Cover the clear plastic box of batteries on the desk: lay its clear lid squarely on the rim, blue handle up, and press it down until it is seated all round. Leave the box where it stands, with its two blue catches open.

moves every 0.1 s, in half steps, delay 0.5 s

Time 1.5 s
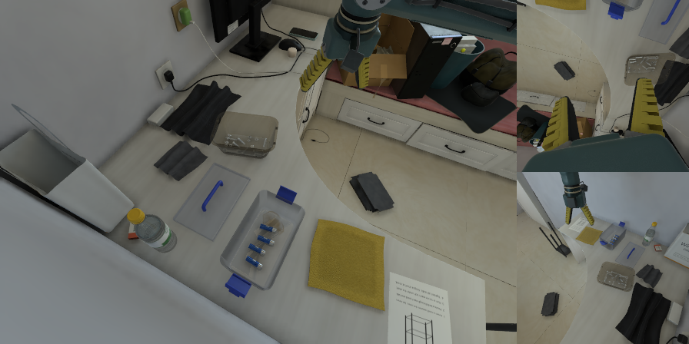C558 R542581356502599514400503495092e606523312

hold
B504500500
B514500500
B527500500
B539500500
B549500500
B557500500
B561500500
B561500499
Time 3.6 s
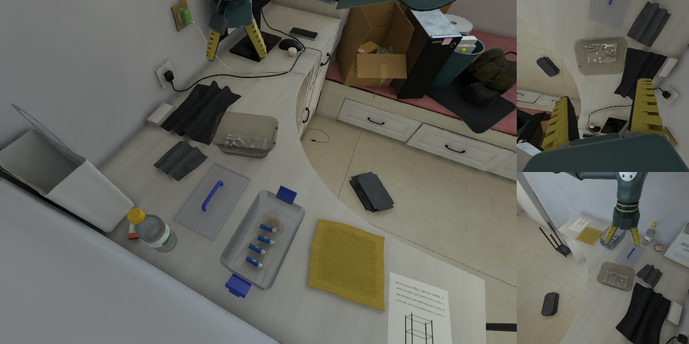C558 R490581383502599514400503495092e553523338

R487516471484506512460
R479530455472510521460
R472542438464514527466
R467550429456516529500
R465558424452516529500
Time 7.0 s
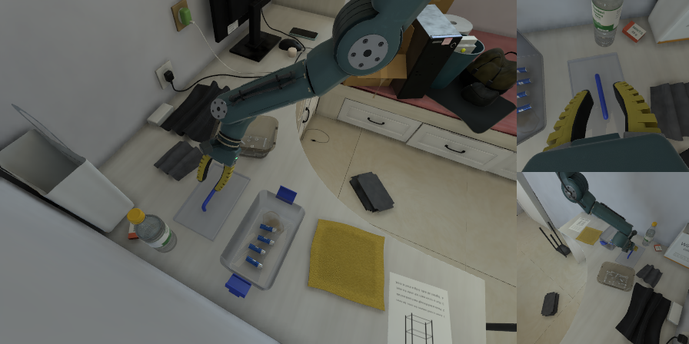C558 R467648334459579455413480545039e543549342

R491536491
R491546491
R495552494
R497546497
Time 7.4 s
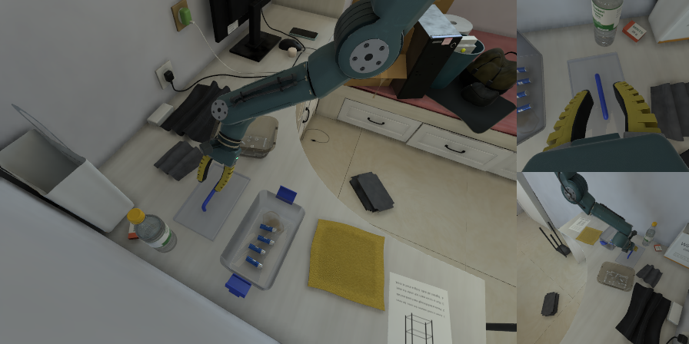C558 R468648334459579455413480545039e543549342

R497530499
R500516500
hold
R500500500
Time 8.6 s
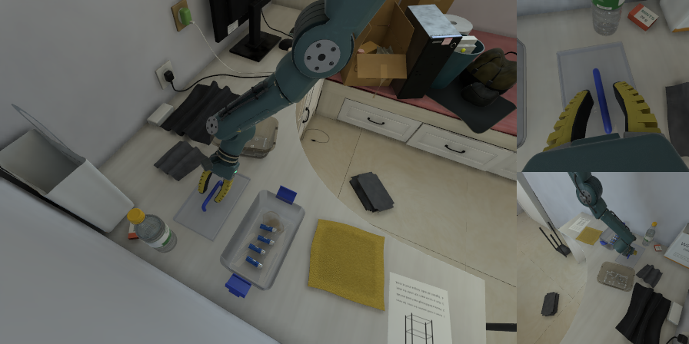C558 R466662332459579455413480545030e527551344

R499500498
R499496498
R500482500
R504466498
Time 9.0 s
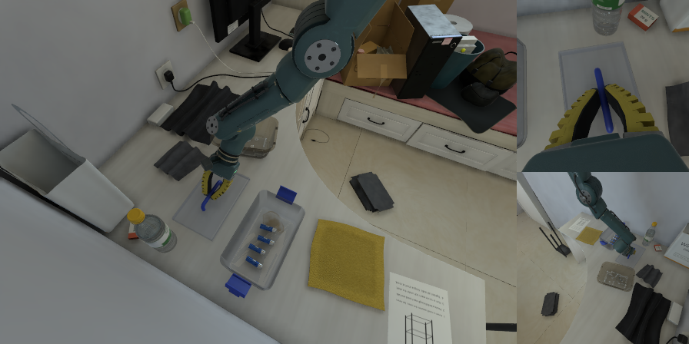C558 R466661332459579455413480545007e527551344

R514442496
R523422492
R534412489
R538408482
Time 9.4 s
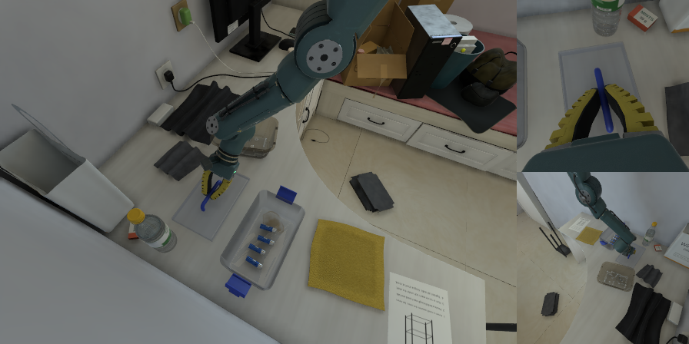C558 R466660332459579455413480545007e530551344

R547416472
R553430458498500501500
R557454447498502501500
R555474444
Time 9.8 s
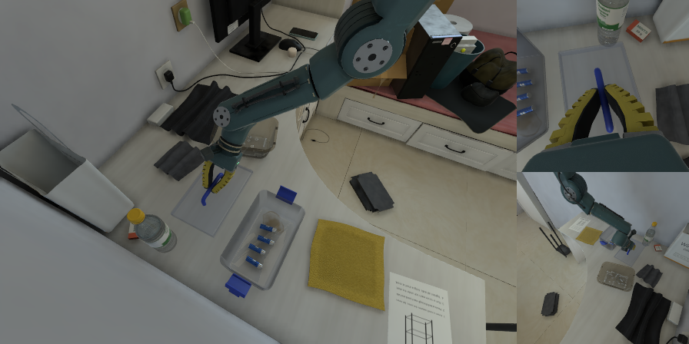C558 R470644330459579455413480545007e550548342

R549486449498502501500
R539496460
R531500466
R526500466
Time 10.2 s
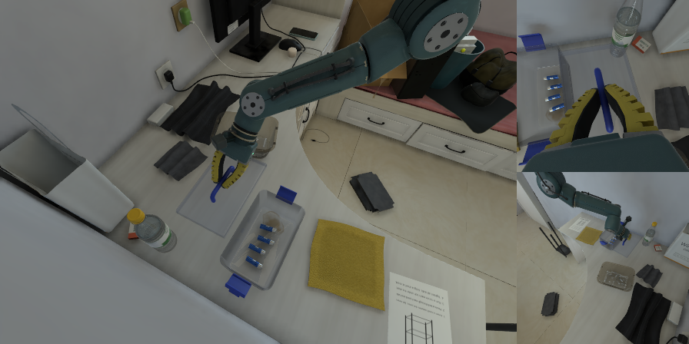C558 R482629322459580456413480546007e568540348

R528500465
R534500460
R540502453
R543502449
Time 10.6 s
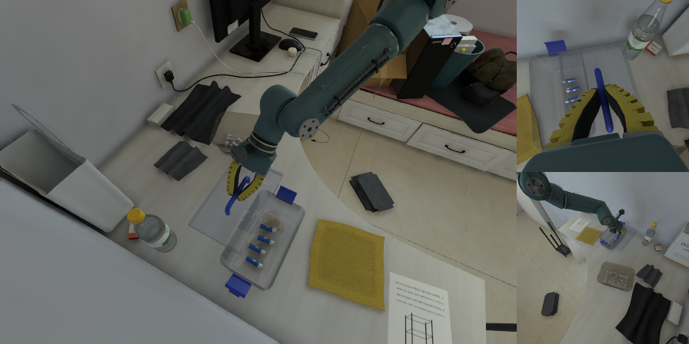C558 R490627313458579456414480546007e568535365

R540504453497502499500
R536512459
R526518470
R511520486
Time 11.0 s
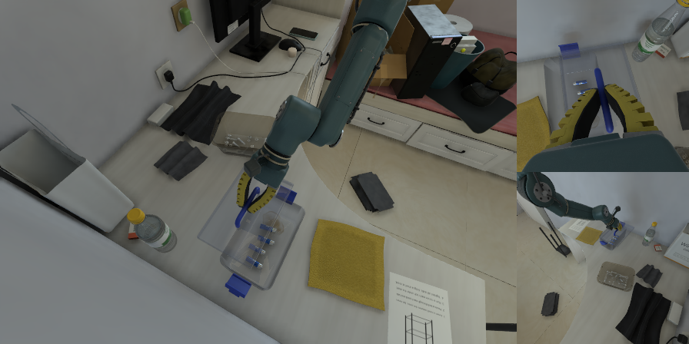C558 R499627303458579456414479546007e558536376

R502518499
R501510502
R500506500
hold
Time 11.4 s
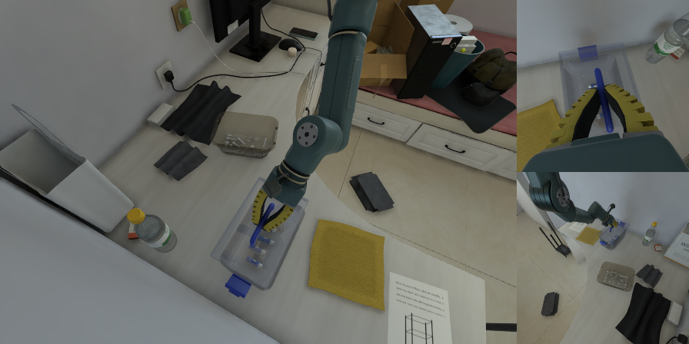C558 R505630295457579455414480547007e545539377

hold
hold
R501502502499500503500
R503504501
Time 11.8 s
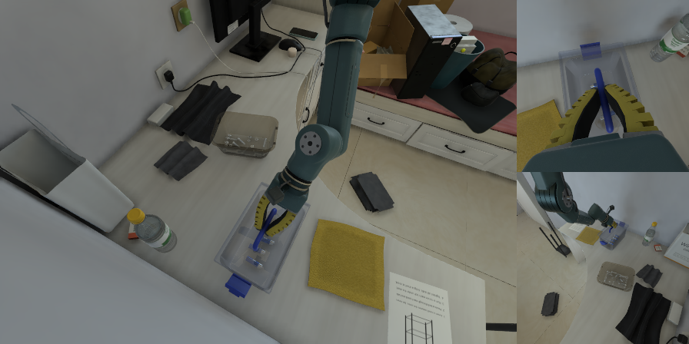C558 R506633295458579456414480547007e546541376

R502506499
R499508498
R500512500
R501514502
R500516500
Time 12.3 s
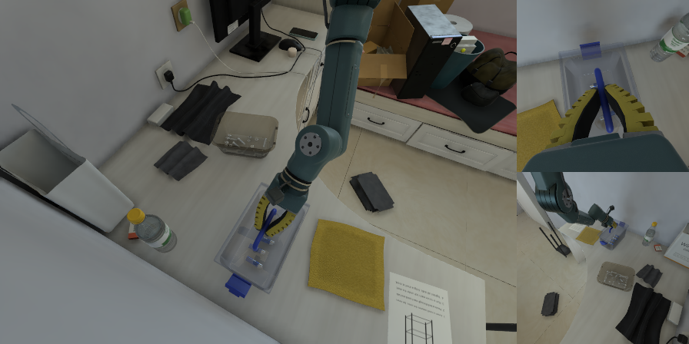C558 R506633295457578455414480547007e545541376

R500516500
R501514502e504514498
R501516502
R501510502
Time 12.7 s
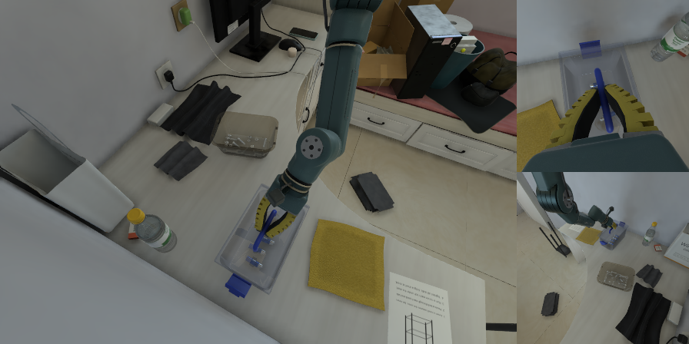C558 R506635295457578455414480547007e546542374

R502504504502500499500
R501504502
R501504502
hold
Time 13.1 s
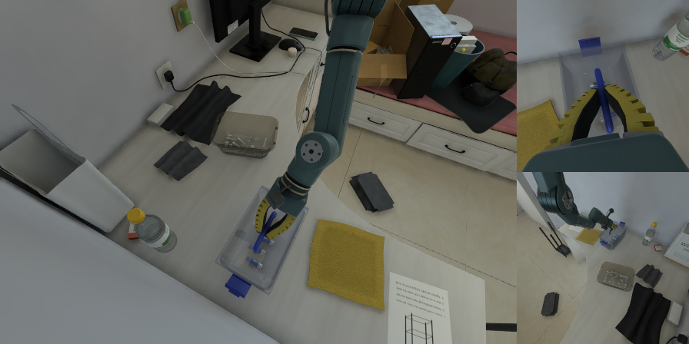C558 R506637295456578455414480548007e547544374

hold
R501504502502500499540
R501502502
R500498500
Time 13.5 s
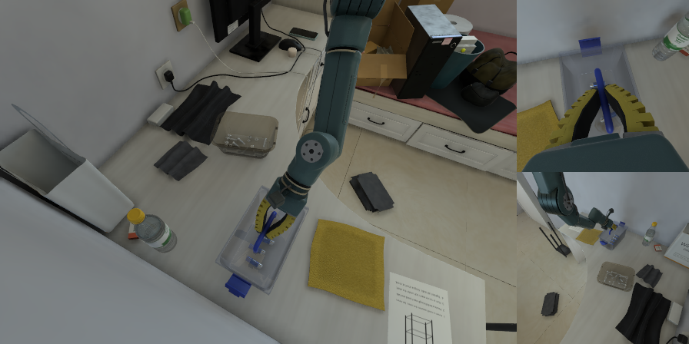C558 R506637295456578455414479547007e547544374

hold
R500498500
R500494500
R501482502
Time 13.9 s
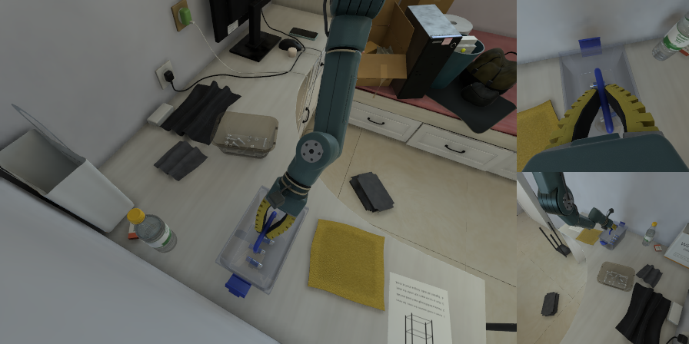C558 R506638295456578455414479547017e546544374

R504468505
R508448507
R512432512
R515428517
